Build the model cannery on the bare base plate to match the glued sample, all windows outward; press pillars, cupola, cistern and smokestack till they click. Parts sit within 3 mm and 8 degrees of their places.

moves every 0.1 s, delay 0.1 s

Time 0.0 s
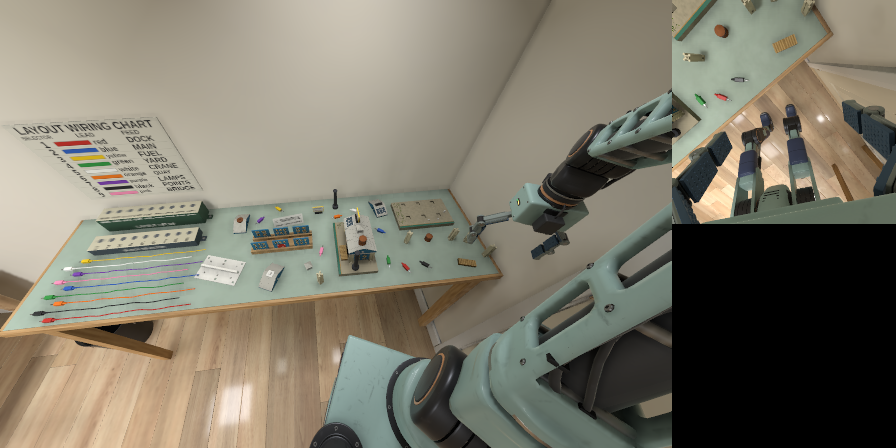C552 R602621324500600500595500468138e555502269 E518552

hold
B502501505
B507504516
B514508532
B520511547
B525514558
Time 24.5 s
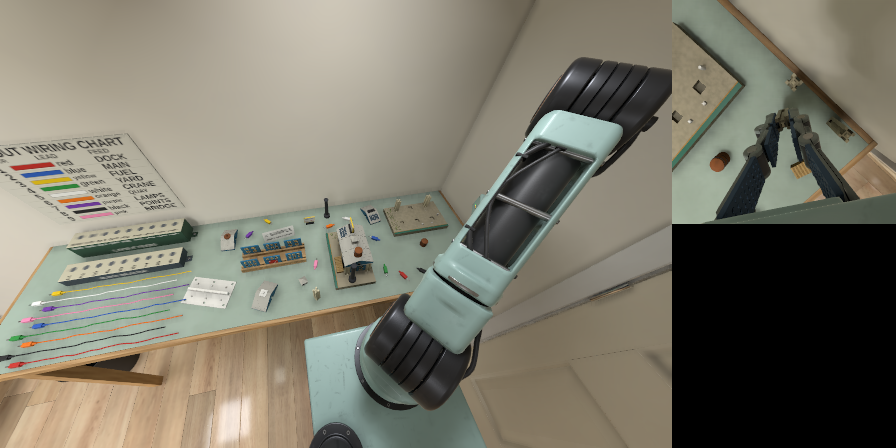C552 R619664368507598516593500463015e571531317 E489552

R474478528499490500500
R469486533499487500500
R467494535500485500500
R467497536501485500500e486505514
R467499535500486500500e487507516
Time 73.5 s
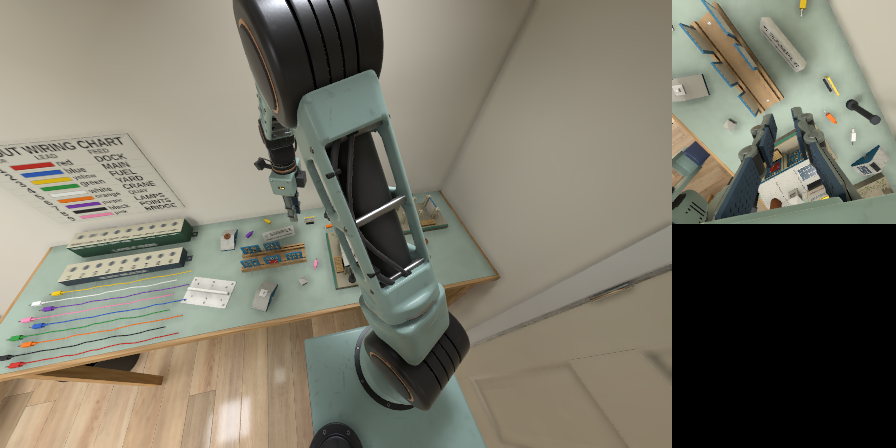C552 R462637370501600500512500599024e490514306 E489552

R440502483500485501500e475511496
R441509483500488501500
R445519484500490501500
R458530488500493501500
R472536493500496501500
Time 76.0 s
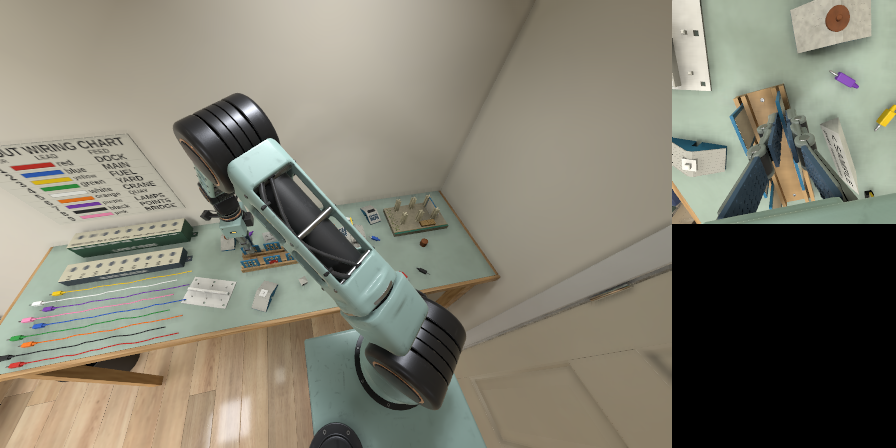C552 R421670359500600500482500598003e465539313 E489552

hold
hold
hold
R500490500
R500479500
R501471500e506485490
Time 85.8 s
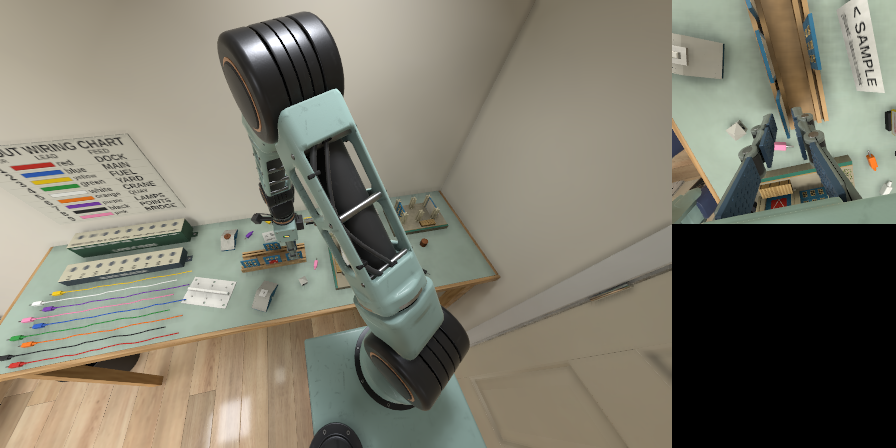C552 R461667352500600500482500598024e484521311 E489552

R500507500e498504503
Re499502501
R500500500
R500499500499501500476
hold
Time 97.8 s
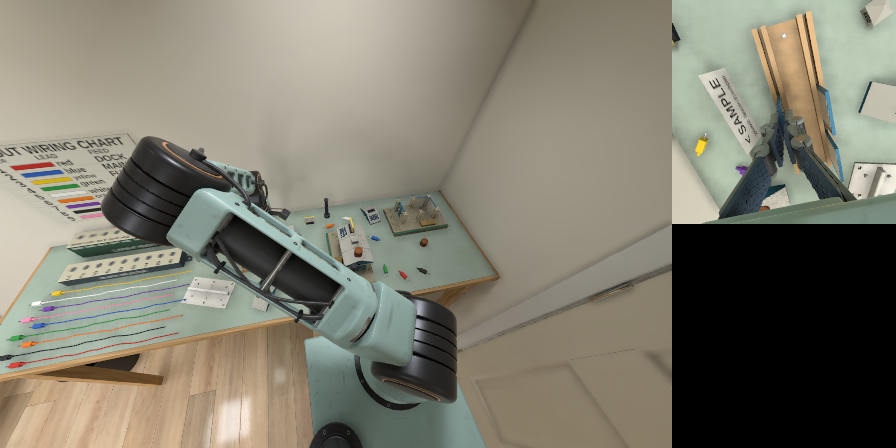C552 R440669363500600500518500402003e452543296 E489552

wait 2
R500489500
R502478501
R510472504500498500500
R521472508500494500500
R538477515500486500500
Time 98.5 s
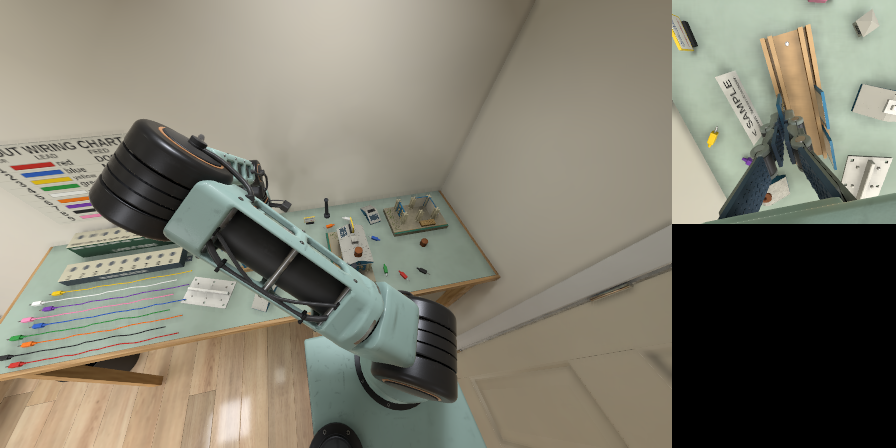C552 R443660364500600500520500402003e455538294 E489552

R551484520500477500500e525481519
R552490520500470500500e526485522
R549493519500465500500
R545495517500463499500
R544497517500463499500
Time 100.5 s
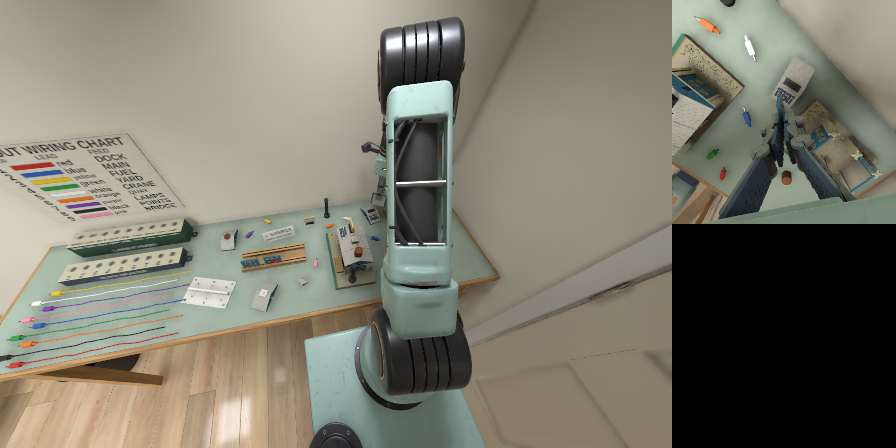C552 R542646400500600500529500596003e522525330 E489552

R552497520501467499500
R552498521501476499500e530520513
R546501518501485500500e525520512
R532505512501492500500
R518509507
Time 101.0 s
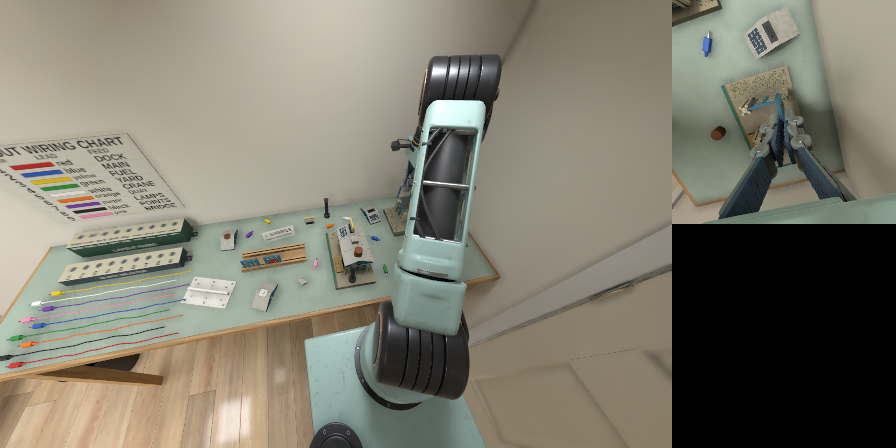C552 R569646410499600500484500599003e539534336 E489552

R506507503
hold
hold
hold
R501502501499500499500
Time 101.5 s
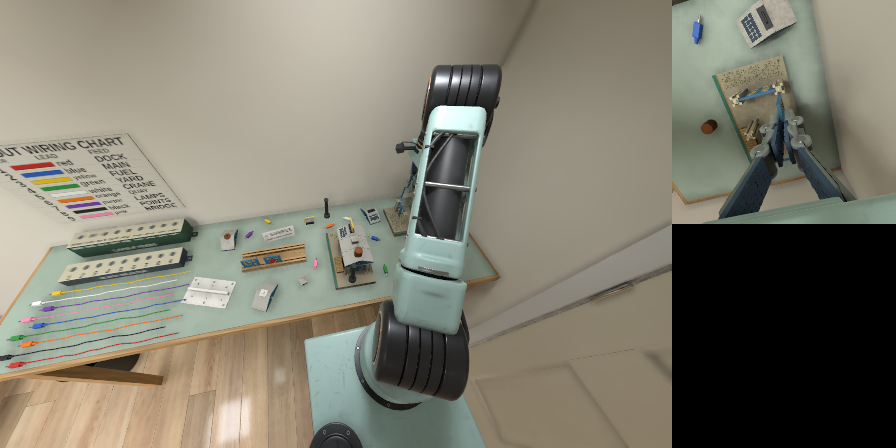C552 R571648411500600501483499599003e542537338 E489552

R501505501
R500506501
R499505500
R499505500
R500506500
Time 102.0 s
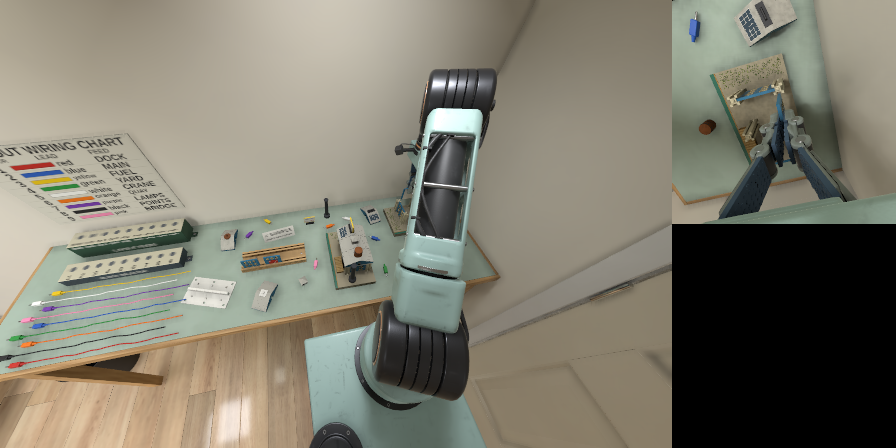C552 R572650411501600500483500599003e542539339 E489552

R500504500
hold
hold
R500508500500499500500
R500517500
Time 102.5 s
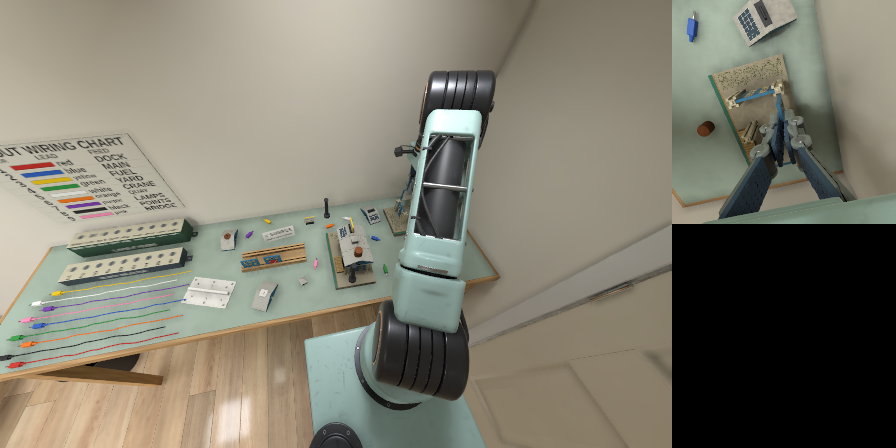C552 R572652411501600500483500598003e542539339 E489552

R500522500
R500523500
R501520500
R501515500
R500507500
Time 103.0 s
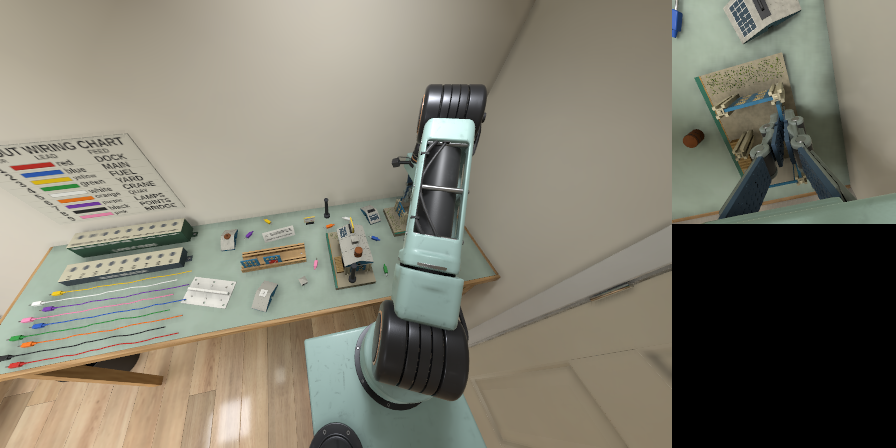C552 R572663411500600500482500598003e544545342 E489552

hold
hold
R500500500
R500500500500500500514
R500500500500500500510
hold
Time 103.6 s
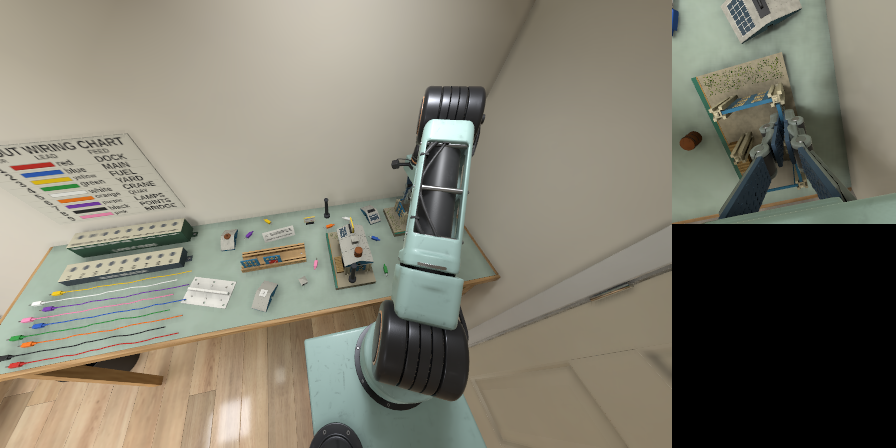C552 R572664411500600500482500598007e544546343 E489552

hold
R500498500
R500489500
R500478499
R496467498
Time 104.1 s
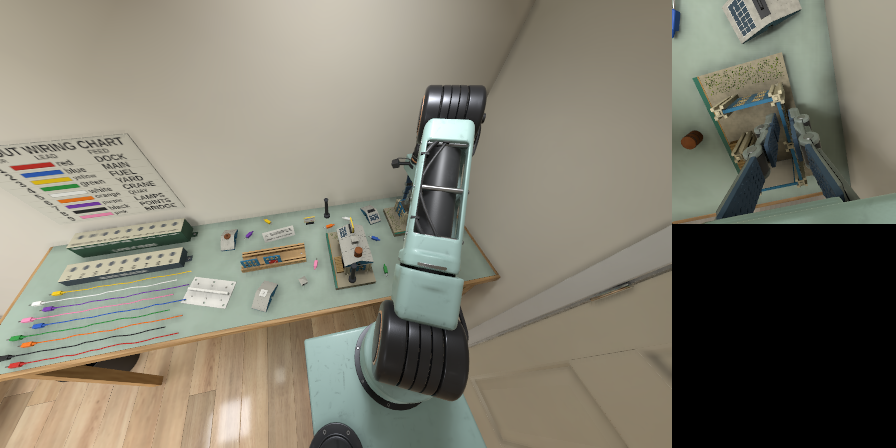C552 R572662411500600500482500598016e544545342 E489552

R490460496500500500508
R475458489
R461464481
R450475477e470468477
R444487474e468473479
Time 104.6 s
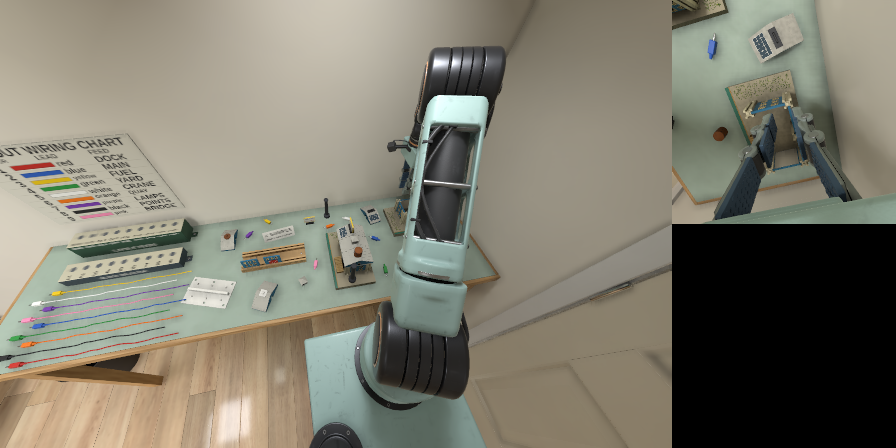C552 R561642406501600501482499598024e537529333 E489552

R442495473
R442499473
R442500473
R441500473
R441500473
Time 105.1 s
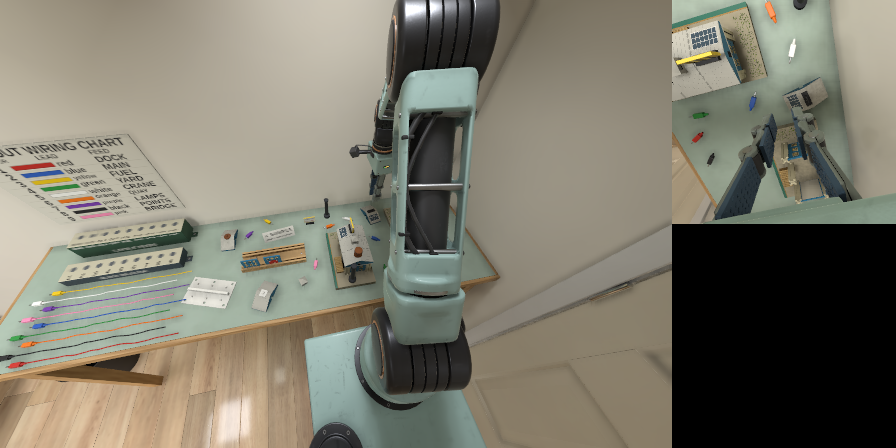C552 R530639392501600501482499598024e521517321 E489552

R442501473
R442500473499500501500
R441500472
R442500473e477497486
R441501473e476498486
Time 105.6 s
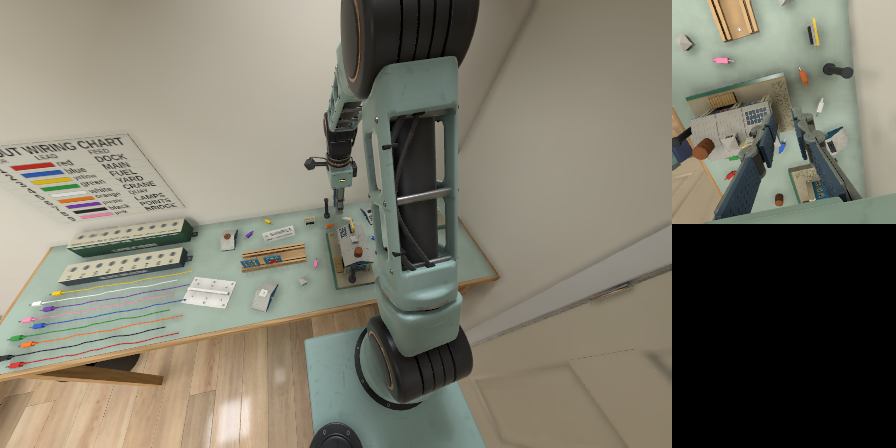C552 R497639378500600501482500598024e509512312 E489552

R441500473e478499488
R443500473e479501489
R442500473
R442501473
R442501473
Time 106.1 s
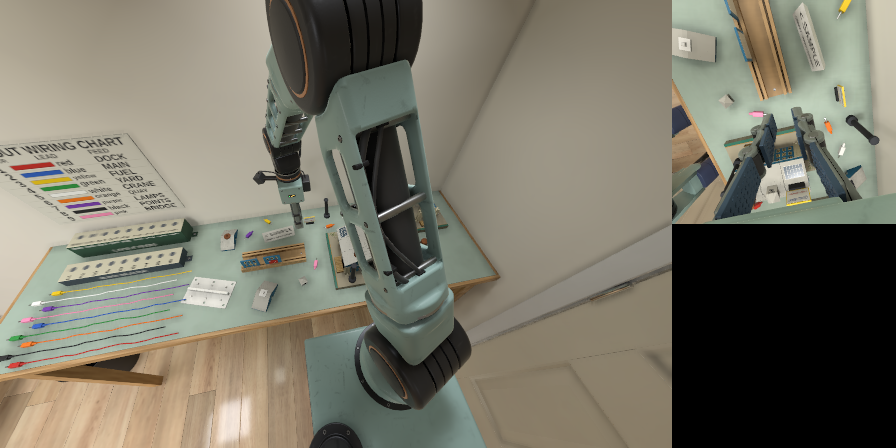C552 R465639364501600500482500598024e496512305 E489552

R442502473
R442507473
R445513474
R456524479
R468532485e471521503
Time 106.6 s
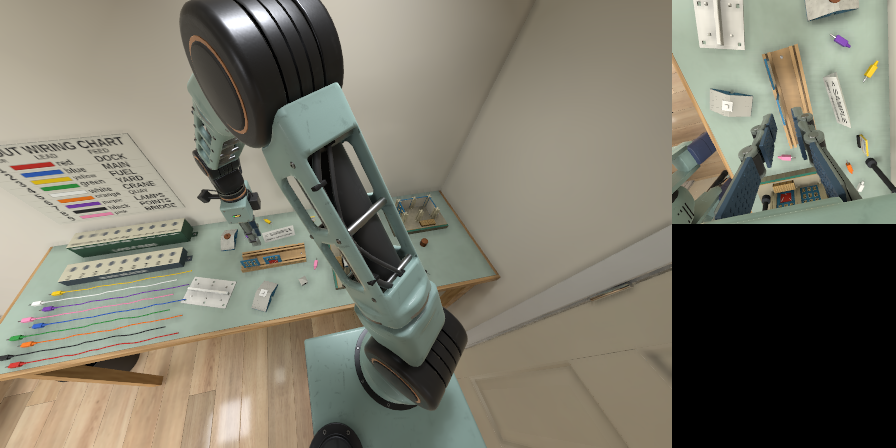C552 R433642350501600500482500598024e482517302 E489552

R482531493e478518505
R493524498e488512506
R499512500e496506504
Re500502502
hold
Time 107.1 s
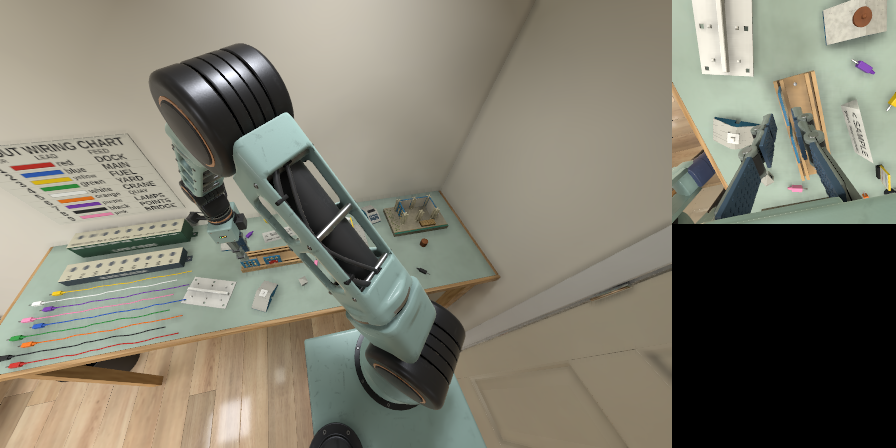C552 R424656345500600500482500598024e472525304 E489552

R501500500
R501502500
R500510500
R500519500
R500525500
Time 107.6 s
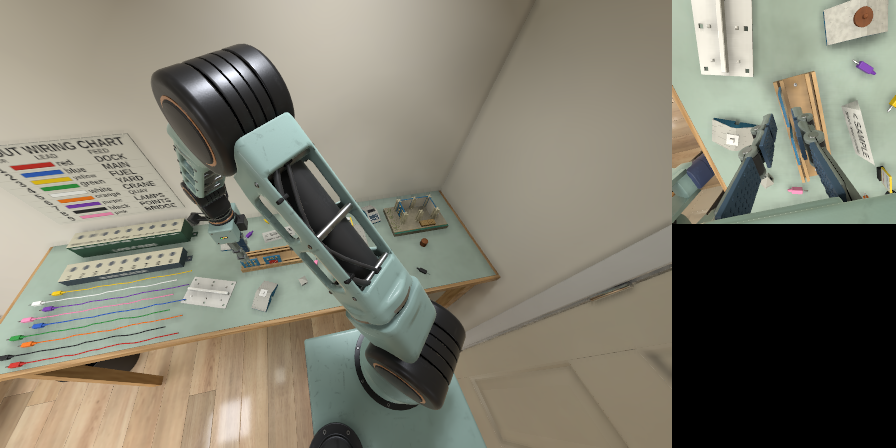C552 R424657345500600500482500598024e471526305 E489552

R501525500
R501520500
R500514501
hold
R500502500
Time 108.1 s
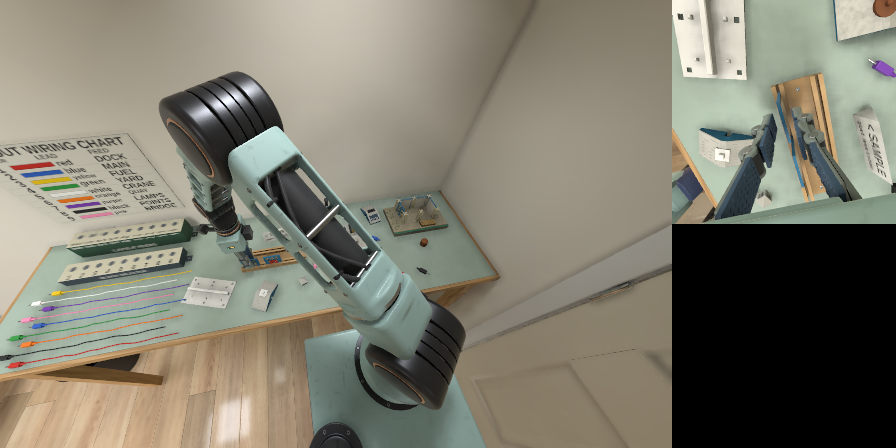C552 R424669345500600500482500598024e468532308 E489552

hold
R500500500499500500476
hold
hold
hold
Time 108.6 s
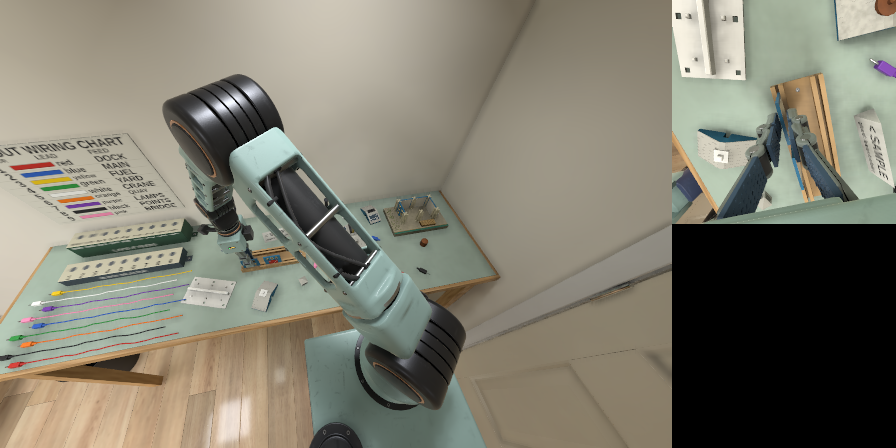C552 R424669346500600499482501598005e468532309 E489552

hold
hold
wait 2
R500489500
R500477500
R502465500
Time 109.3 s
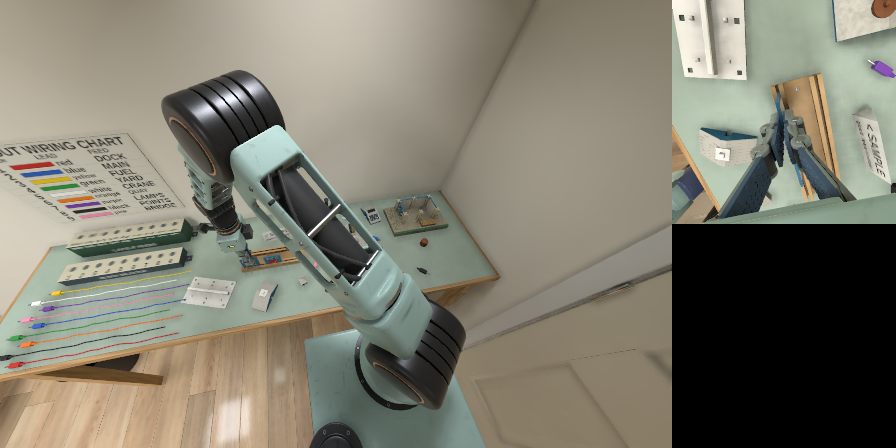C552 R424666345500600500482500598003e468531308 E489552

R505459501500500500500
R515452505e523473485
R526449508
R538456513
R549468517
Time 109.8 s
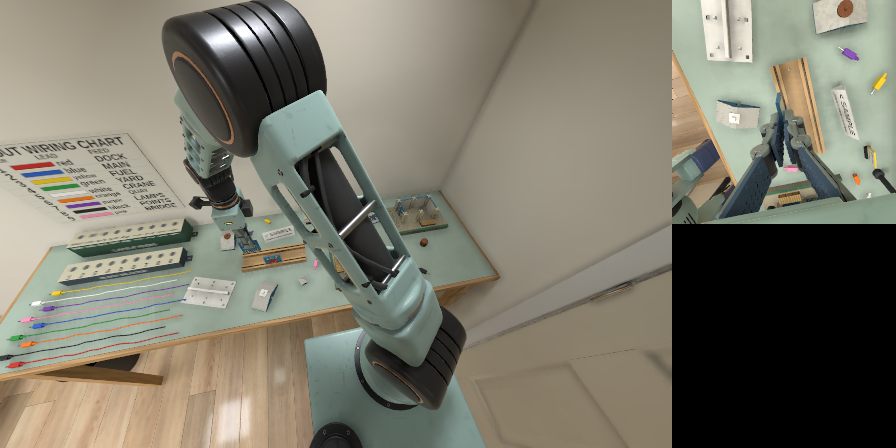C552 R432642348499600500482500598003e480518301 E489552

R555481519
R558489519
R560493520
R560494521
R560495521
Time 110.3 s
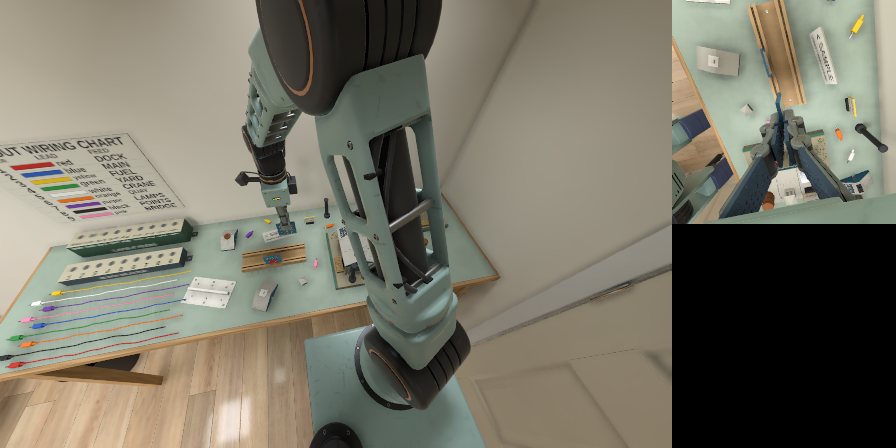C552 R463633358499600500482500598003e498508299 E489552

R559496520
R560495520
R559495520
R559495520e514499504
R559495520
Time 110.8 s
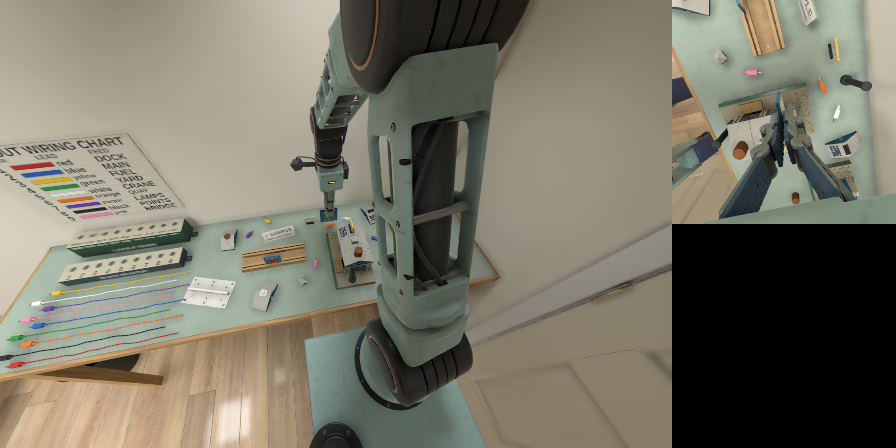C552 R496630368499600499482501598003e511506301 E489552

R559495520
R560495521
R560495520
R560495520501500499500
R560494520
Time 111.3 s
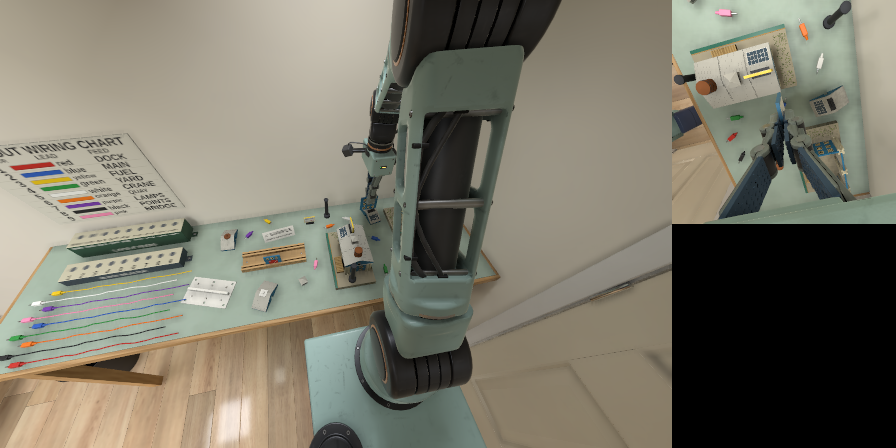C552 R529627379499600499482501598003e520508306 E489552

R559495520
R559498521
R558503520
R555515518e521520526
R550528517e520524528
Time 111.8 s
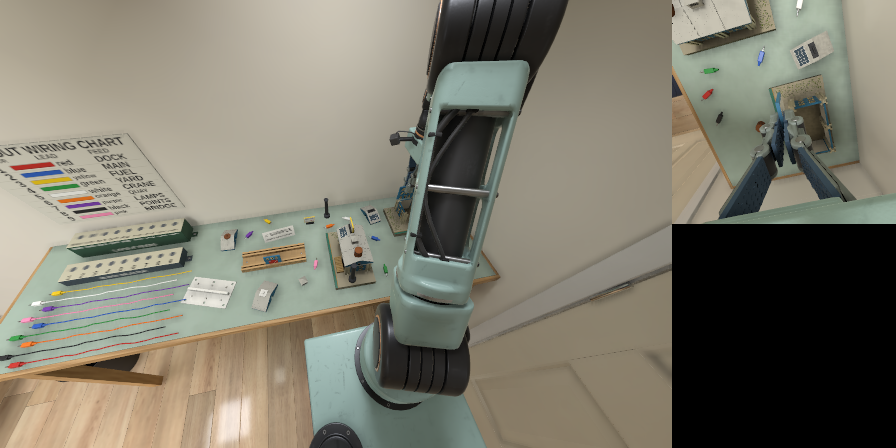C552 R562627389499600499482501598003e531514317 E489552

R534539512
R520543507
R507535503
R501524501
R499512500
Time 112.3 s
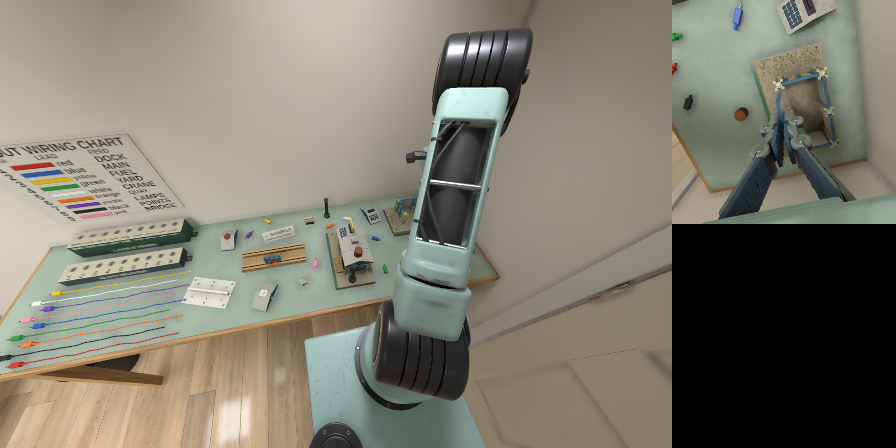C552 R576646393500600499482501598003e541527329 E489552

hold
R500500500
hold
R500501500
R499504500
R498506500
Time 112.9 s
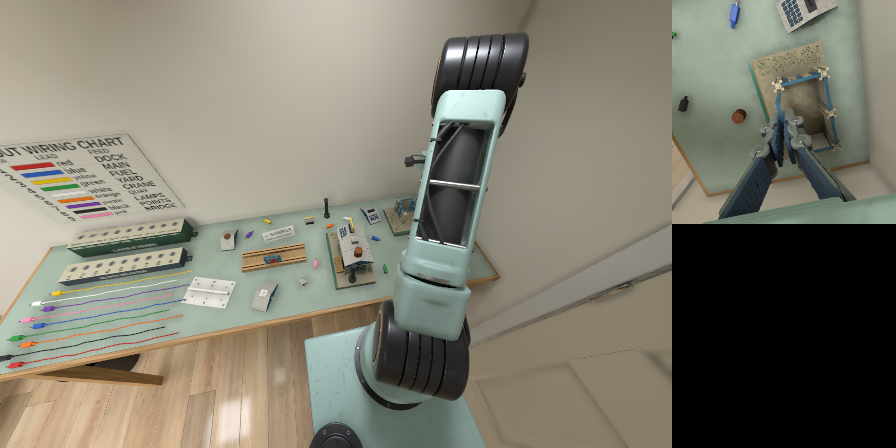C552 R576649393500600500482500598003e541528330 E489552

R499507501
R500505501
R500505500
R500506499
hold
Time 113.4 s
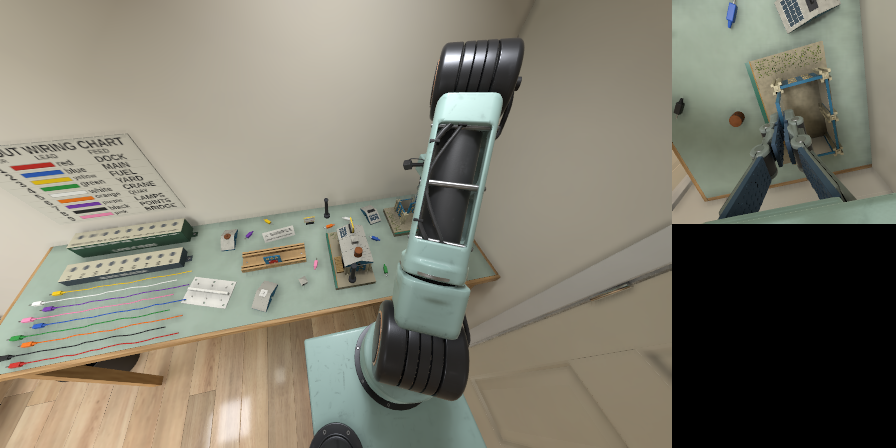C552 R575652393500600500482500598003e541529332 E489552

R500501500
hold
hold
R500508500
R500517500
R500522501
